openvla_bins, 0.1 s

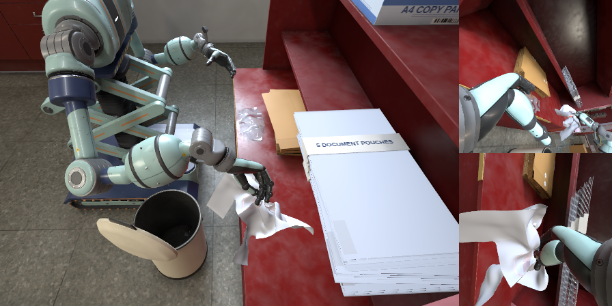R 75 126 683, 34 94 9, 80 -33 51, 0, tips 17 64 116, 21 75 125, 5 38 121, -12 57 122. L -37 -373 1113, -3 77 -64, -95 -21 -21, 96, tips 15 12 123, 21 -106 124, 4 -106 125, -13 -107 122. Camera 1210, 0 -65 -76

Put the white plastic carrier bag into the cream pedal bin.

114 121 123 125 123 126 0 128 128 128 128 128 128 128 128 128 128 128 128 128 128 128 128 128 128 255 128 128 128 128 128 128 128 128 128 128 128 128
